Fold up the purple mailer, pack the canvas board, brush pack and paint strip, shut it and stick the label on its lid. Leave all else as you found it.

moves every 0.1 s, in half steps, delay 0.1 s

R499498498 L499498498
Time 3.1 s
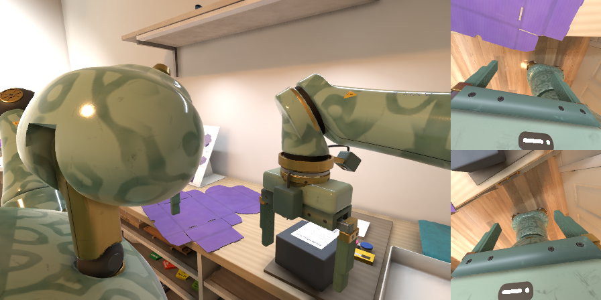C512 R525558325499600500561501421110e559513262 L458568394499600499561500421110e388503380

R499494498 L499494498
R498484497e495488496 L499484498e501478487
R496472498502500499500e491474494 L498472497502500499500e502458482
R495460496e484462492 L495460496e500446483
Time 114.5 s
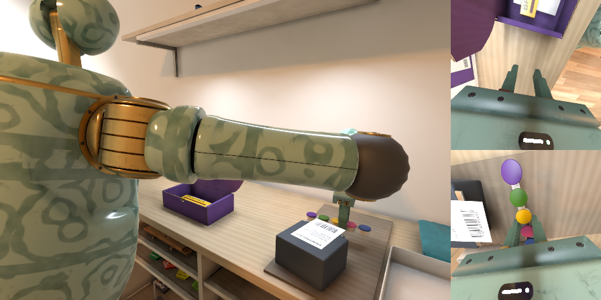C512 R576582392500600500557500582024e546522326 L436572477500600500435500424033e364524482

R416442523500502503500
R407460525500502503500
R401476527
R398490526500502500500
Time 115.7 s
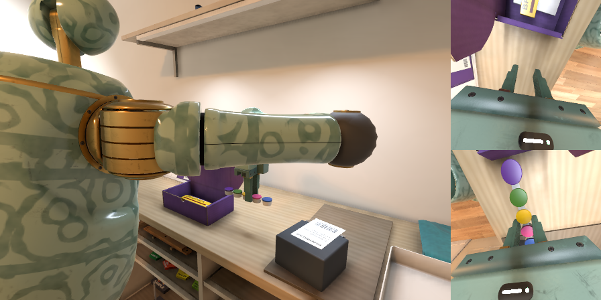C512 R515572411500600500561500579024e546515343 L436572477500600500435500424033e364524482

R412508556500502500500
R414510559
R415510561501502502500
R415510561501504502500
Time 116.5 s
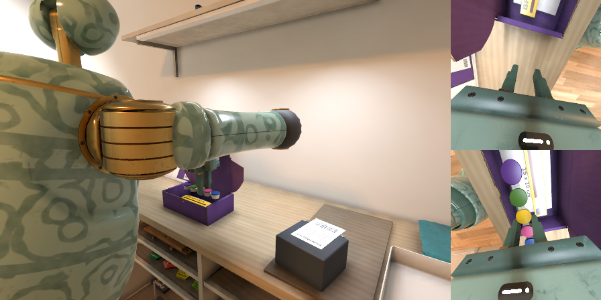C512 R477577438499600499564501577024e526516386 L436572477500600500435500424033e364524482

R467504523
hold
hold
R502498499
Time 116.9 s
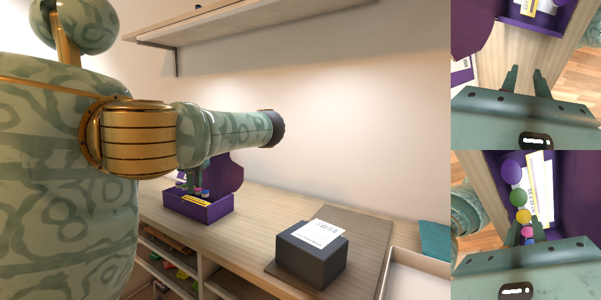C512 R472577441499600500564501577024e523516389 L436572477500600500435500424033e364524482

hold
R499502498
R498528497
R497554495
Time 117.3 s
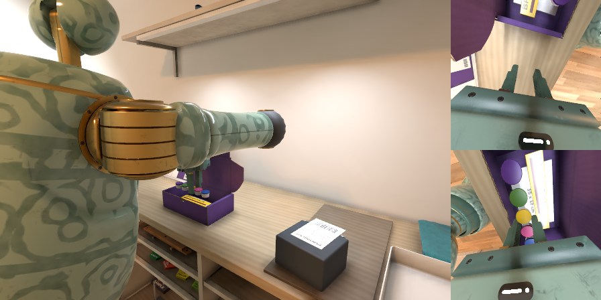C512 R472580441499600500564501577024e523518389 L436572477500600500435500424033e364524482

R498566497
R498560497
R498546497
R499528498
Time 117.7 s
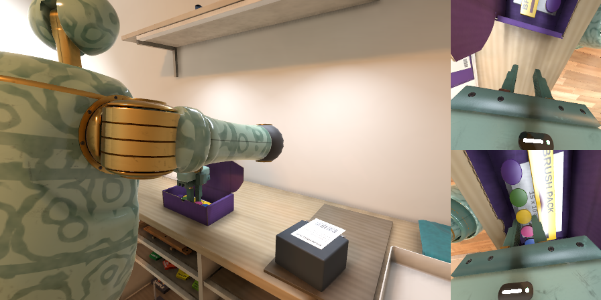C512 R472591440499600499564501577024e522525389 L436572477500600500435500424033e364524482

R500514500
hold
hold
R500500500500500500507
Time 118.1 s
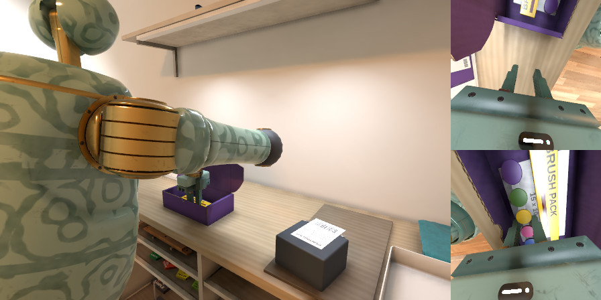C512 R472594440499600500564501577024e521528388 L436572477500600500435500424033e364524482

hold
hold
R499498498
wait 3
R500492500 L500494500
R500478500502500499500e496470498 L499478498502500499500e498470497
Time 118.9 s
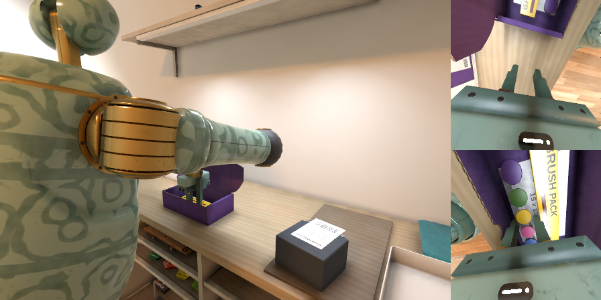C512 R472594440499600500564501577031e521528388 L436572477500600500435500424033e364524482

R499460498e491448494 L499460498e497442492
R498448497e487436492 L498444497e497428490
R498444497e487438492 L499444496e499430488
R500450500e487444492 L500450500e499438488
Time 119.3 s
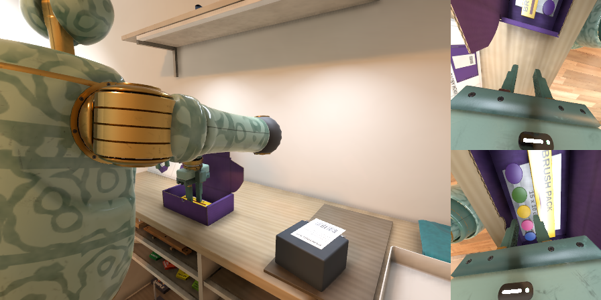C512 R472587440500600501564500577031e520519387 L436564477500600500435500424033e363514481

R500456500e487452492 L500456500e500446490
R499464498e487460492 L500464500e500452490
R499478498e486470490 L502476499e502460489
L500494500e503480493
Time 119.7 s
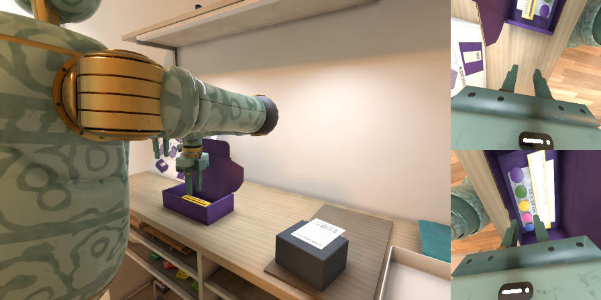C512 R472577440500600500564500577031e517508385 L436555477500600500435500424033e363502479

hold
R500502500
R501496502500500500500 L501494502500500500500
hold
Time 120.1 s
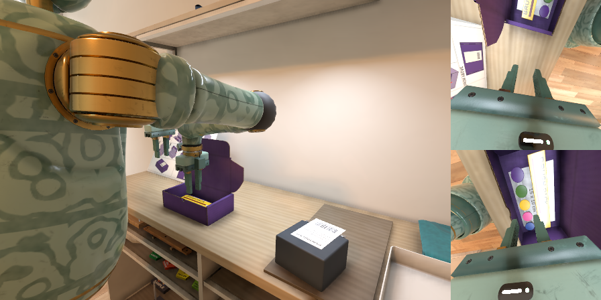C512 R472577441500600500564500577031e516506385 L436554477500600500435500424033e363500478

R511486495502500503500 L513484498497500495500
R538462485509500513500 L550452498486500483500
R564440476518500522500 L579442510476500473500
R575430471521500526500 L586482537472502468500
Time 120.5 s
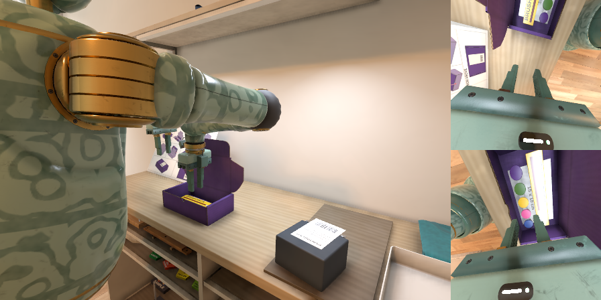C512 R475573439496600503564501577031e521505381 L441550477505600495435500424033e365498478

R575430471520500525500 L567524553476502470500
R573430475520500525500 L533528536487500482500
R572428473520500525500 L508510511
R572428470520500525500
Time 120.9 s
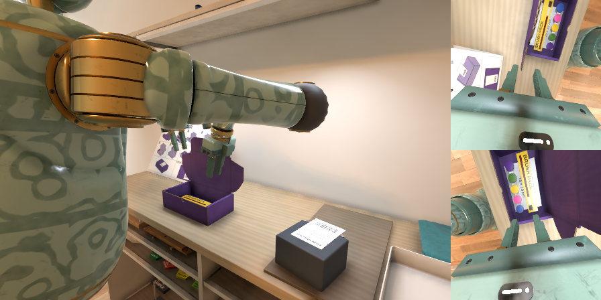C512 R491558434478596518564500577031e536503359 L455550485523595479434499425033e372504477

R575440478521500526500 L499498498
R580472495524500530500
R575510512525500531500
R563548529525500529500
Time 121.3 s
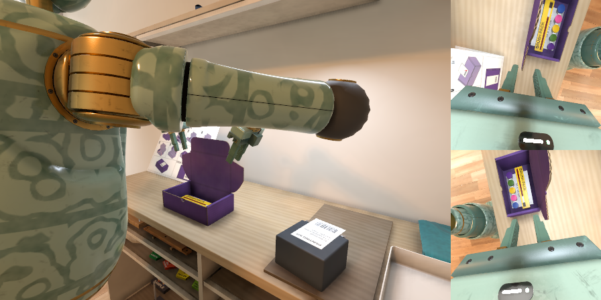C512 R507547430460585533564500577031e541505340 L455550485523595479434500425033e372504477

R543562533521500522500
R521542519511500512500
hold
R497500500
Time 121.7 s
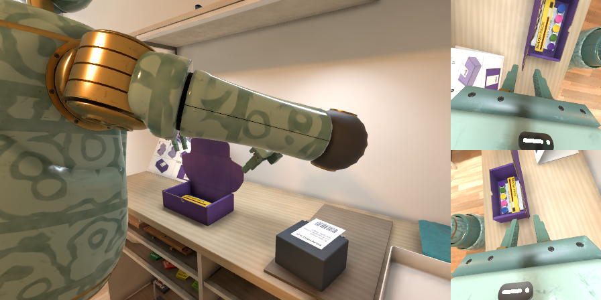C512 R517556435446572544564500577031e539515338 L455550485523595480434500425033e372505477

hold
hold
hold
R497500500
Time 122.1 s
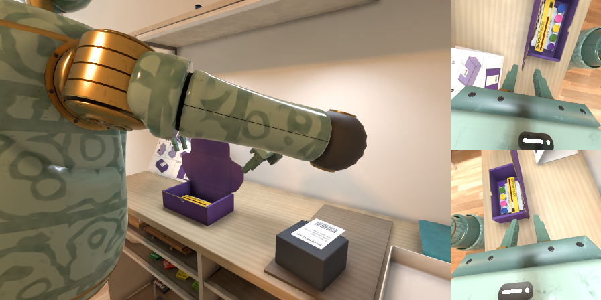C512 R517557435447572544564500577031e539515338 L455550485523595480434500425033e372505477

hold
R498500501
hold
hold
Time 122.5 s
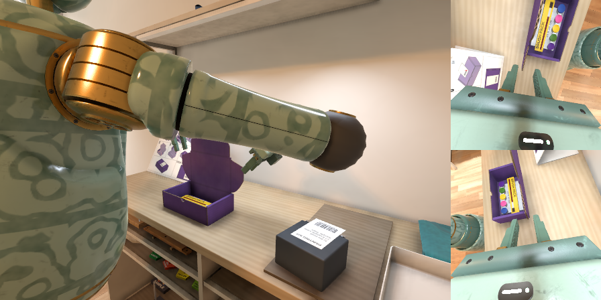C512 R517557435447572544564500577031e539515338 L455550485523595480434500425033e372505477

R485516510 L507524495
R472534520 L511550492
R469540522 L511556492500498500500
R477530519 L510542493
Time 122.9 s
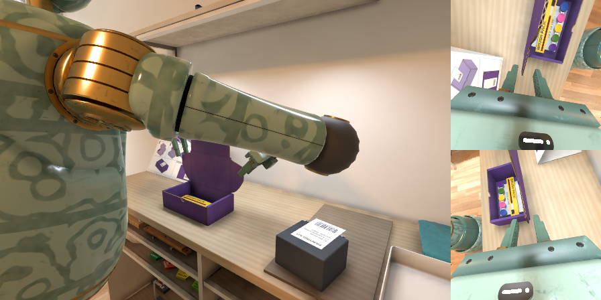C512 R513562438447572544564500577031e538517341 L456557484523595479434499424033e373507477

R485516510 L505522494
hold
L499500498
hold
hold
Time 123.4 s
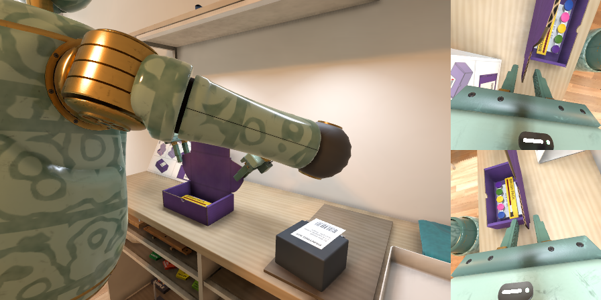C512 R511565440447572544564500577031e537520343 L457561483524595480435500424033e374511476

L500498500
hold
R500498497
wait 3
R500498500500500500469 L499498498500500500468
hold
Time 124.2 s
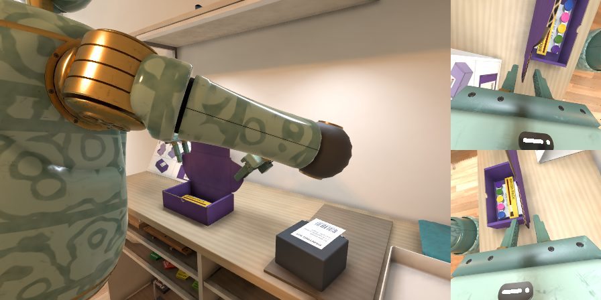C512 R511565440447572544564500577031e537520343 L457561483524595480435500424033e374511476

hold
hold
R495500496500514500500 L498500497500488500500
R490500490500536500500 L493500490500466500500
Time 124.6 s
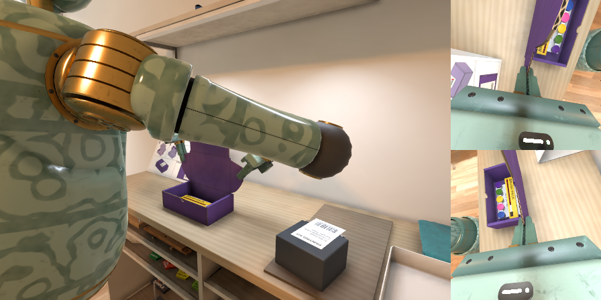C512 R511565440447572544564500577002e537520343 L457561483524595480435500424002e374511476

R484502484502554499500 L490500483502448499500
R478502484502562499500 L489500478502436499500
R474504484502566499500 L491500477502432499500
R469504488504566499500e488540477 L494500477503430498500
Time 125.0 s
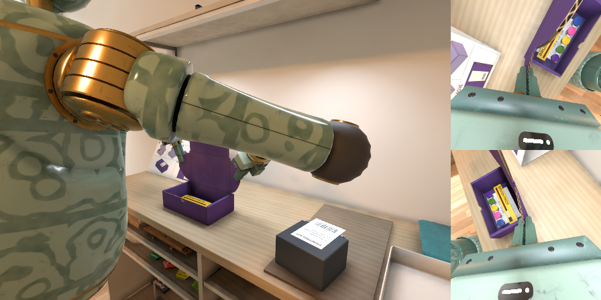C512 R509565437466572561587498550002e539518333 L456561480530595490464502407002e367510476

R467506489506568498500e471576491 L494502475504428495500
R468508493510572497500e455594513 L496504471506426491500
R466510497516576496500e438602534 L497506468507424485500
R466514500524578495500 L498510467509424479500
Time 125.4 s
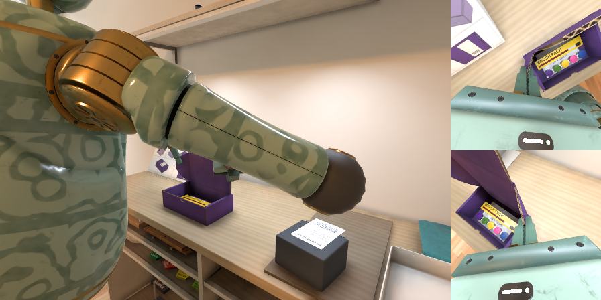C512 R503565435503568573600495500002e534531330 L454562475535593511517505402002e363509476

R467516502528574495500 L500514466511426475500
R470518502534570496500 L501516467512430469500
R474518501536562496500e386584530 L503518470513438466500
R477522499539546492500e417552515 L499522474517454466500
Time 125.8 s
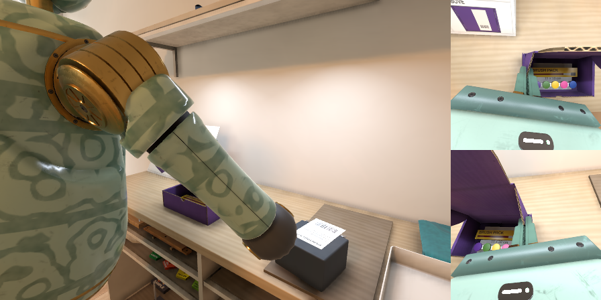C512 R496567435547551572585496447002e512555339 L454564468539584538566504425002e366514475

R484524494537528486500e453526499 L495526479523474466500
R489526488533506477500e494506485 L490528485531494471500
R492526486526492471500e519494482 L486528488534506478500
R496516491513492481500 L488518494522508489500
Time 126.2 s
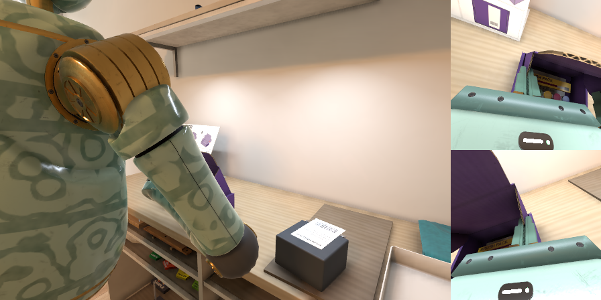C512 R492572434567525570571505430002e501562339 L453568463548565560581495441002e368526471

hold
R500500500500500500500
L500502500
hold
hold
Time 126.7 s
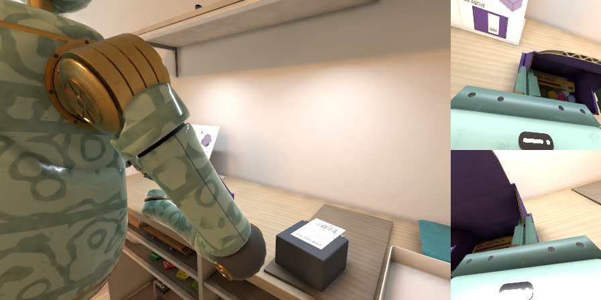C512 R491574433566514574574503433002e503561338 L452570462553556564578497438002e365529470

hold
hold
R501500502
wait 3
L500502500499500498540
L500502500499500498540
L500500500500500500536
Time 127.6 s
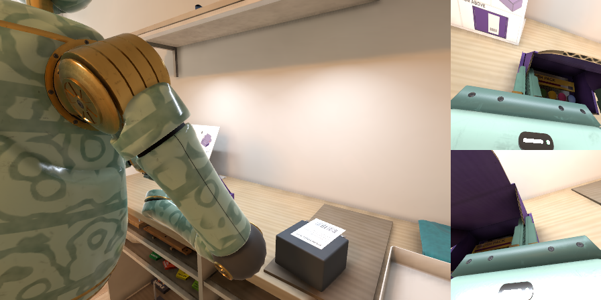C512 R491574433566514574574503433002e503561338 L452571462553556564578497438020e365529470

hold
hold
hold
L494492492
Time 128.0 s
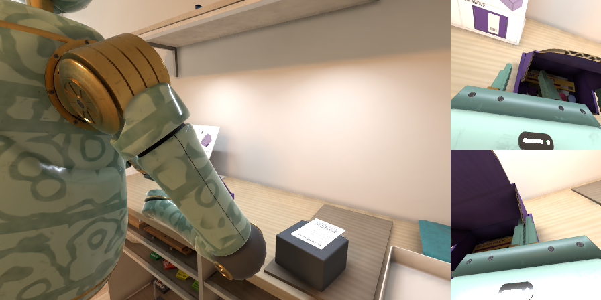C512 R491574433566514574574503433002e503561338 L452571462553556564578497438056e365529470

L483480480
L471472477500506507500
L460466485501516522500
L457464501501526536500
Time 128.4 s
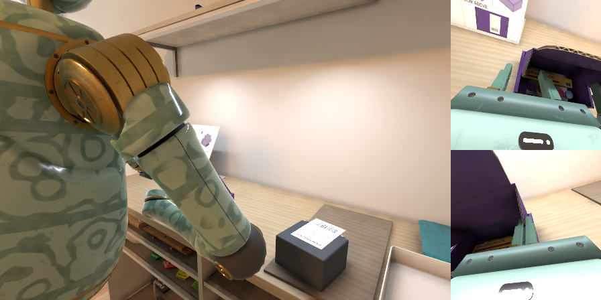C512 R491574433566514574574503433002e503561338 L447567459553558562576500436056e361527471

L459470522502534548500e461414528
L469470532501540553500
L479462530498546553500
L494450519495550548500
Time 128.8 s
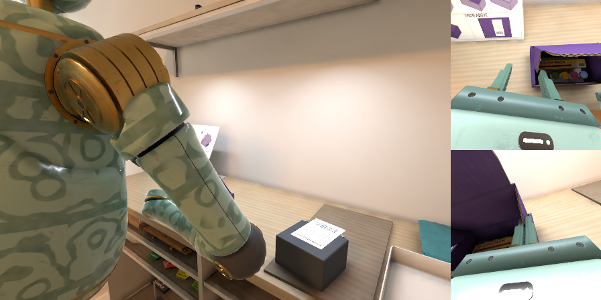C512 R491574433566514574574503433002e503561338 L440561462546572552557521421056e355513475

L505440511494552546500
L510436507492554547500
L512434506491554546500
L520440500491554543500
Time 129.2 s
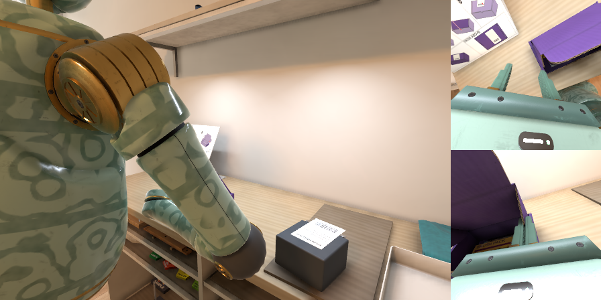C512 R491574433566514574574503433002e503561338 L440548466532589532508531405056e357494477

L534450493492554540500
L556472482493554535500
L581494472494552526500
L596508466495550521500
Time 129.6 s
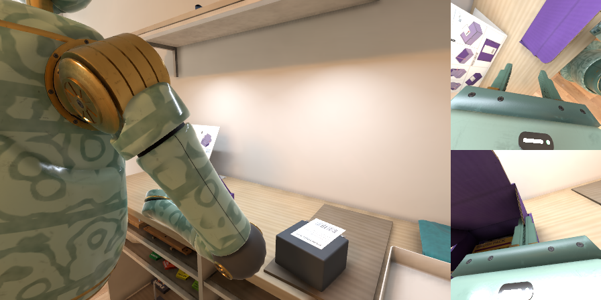C512 R491574433566514574574503433002e503561338 L447539465518597519468524408056e369487478

L599512463496548518500
L580524450493538515500
L544546427489518513500
L518556426490504510500
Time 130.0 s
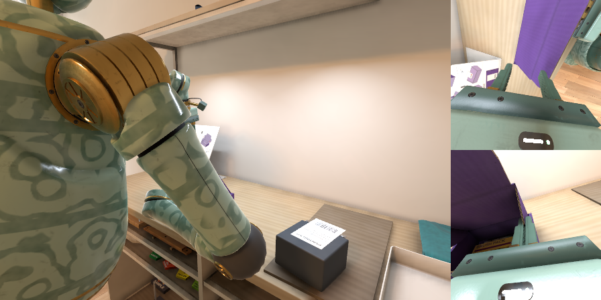C512 R491574433566514574574503433002e503561338 L467542456508599510437513424056e393488474

L515554442493500505500
R500500500 L515550462
L509546481502498496500
L504542495509498491500
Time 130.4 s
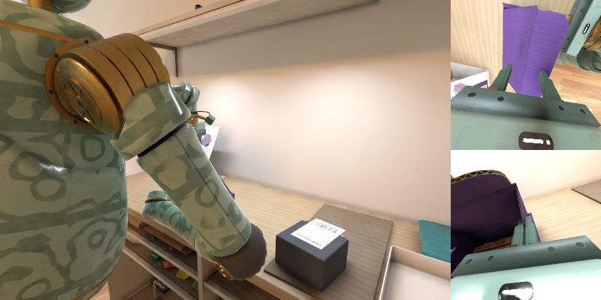C512 R492575433566513574574504433002e504561338 L470552444503600505434506425056e402494471

L505536504511498487500
L506532508514498485500
L507528510517498486500
L507526510515498487500
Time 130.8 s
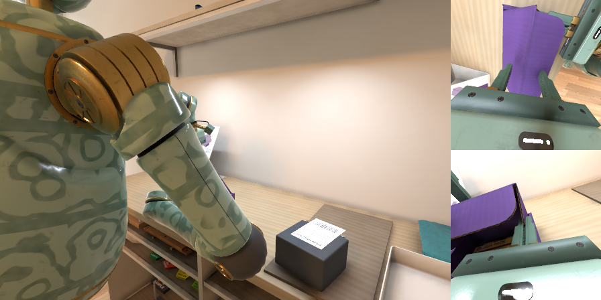C512 R492574433566513574574504433002e504561338 L471559444510599512435515425056e401498471

L508522511513498488500
L505518511510500490500
hold
hold
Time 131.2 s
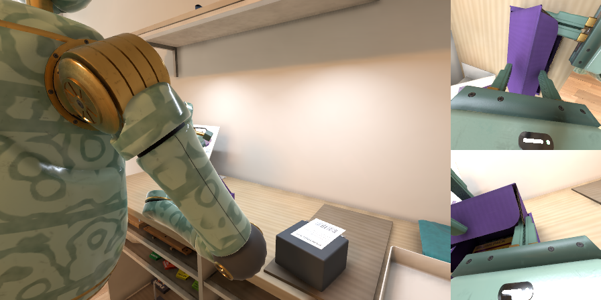C512 R492574433566514574574503433002e503561338 L473563446517596521437527427056e401501471

L500502503500498497500
L500502503
hold
L500502503502500499474
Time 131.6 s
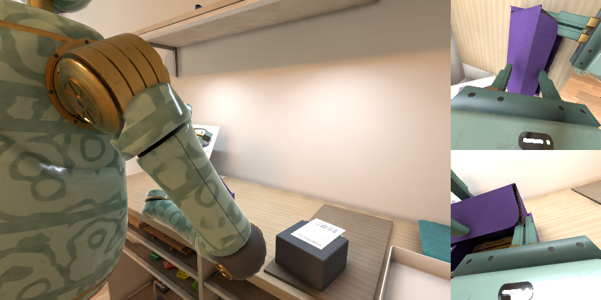C512 R492574433566514574574503433002e503561338 L473563446518596521437527427056e401501471

hold
hold
hold
hold
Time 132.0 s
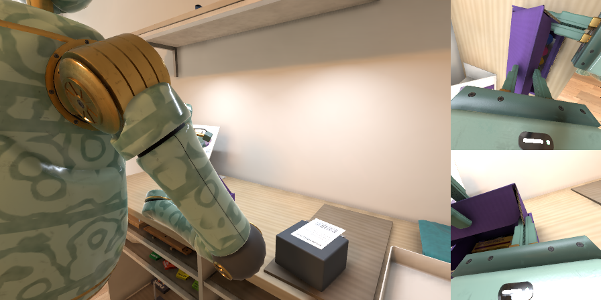C512 R492574433566514574574503433002e503561338 L473563446518596522437528427031e401501471

hold
R500498500501500502514
hold
hold
hold
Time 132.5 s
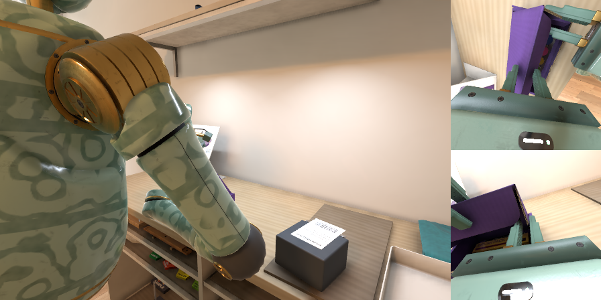C512 R492574433566514574574504433016e503561338 L473563446518596522437528427031e401501471

R490498490
R476494473
R462492458
R457490450e479514474
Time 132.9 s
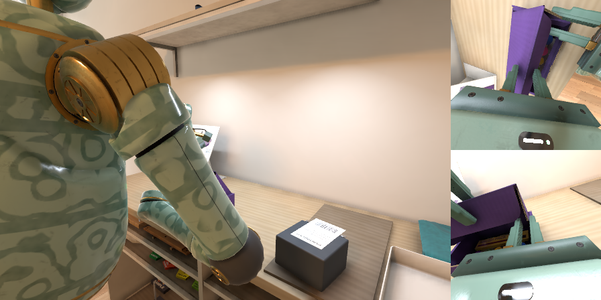C512 R488574429566514574574504433016e502562337 L473563446518596522437528427031e401501471

R482488441496502501500e496506464 L496506498504500495500
R533486429490508500500e524490444 L493514493512500489500
R577488425480514500500e537478434 L489522491522498482500
R598488434468522501500e531478443 L486528488526498479500
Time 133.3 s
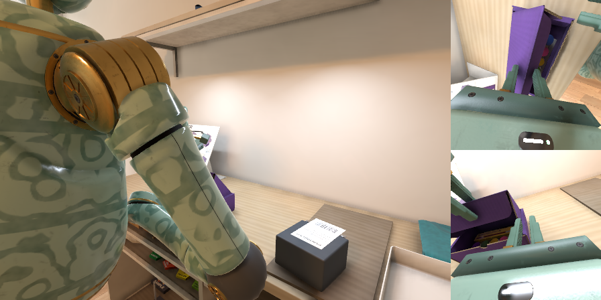C512 R489571416568518571572500430016e502563328 L472565445523593527439536429031e400502471

R608488447457530499500e513490466 L486530488528500477500
R615488457448536500500e494502492 L487532489530500476500
R612490467442540502500e476516517 L489532491528500477500
R599490473441542500500e457528546 L490530493525500477500
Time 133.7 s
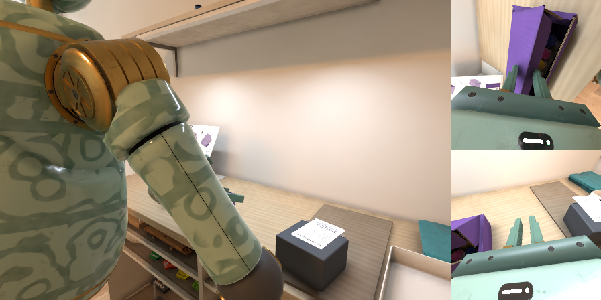C512 R512569405581538545556476420016e506560320 L470571443538581545447559439031e401508470

R584490477441542500500e442532566 L491526494522500479500
R570490482441542500500e429532583 L494522495520500483500
R564490483440542502500e422524593 L495516496515500490500
R560492484440542502500e429510600
